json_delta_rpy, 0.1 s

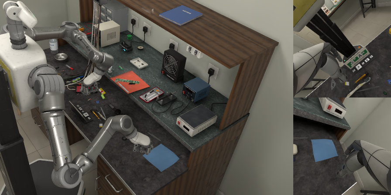R 389 -521 133, 0 0 -100, 69 -72 0, 8, tips 17 33 122, 19 68 124, 7 47 80, -11 44 71. L 396 -27 192, 5 -5 -100, 99 -14 5, 16, tips 16 -28 122, 17 -73 123, 7 -47 80, -11 -44 72. Base. Camera -344 -1241 1341, 55 55 -63, 75 -65 9

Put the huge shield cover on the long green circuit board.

{"left": {"position": {"x": -4.0, "y": 0.4, "z": -6.9}, "rotation": {"roll": -0.4, "pitch": 0.6, "yaw": -7.5}, "grip": 0.16}}
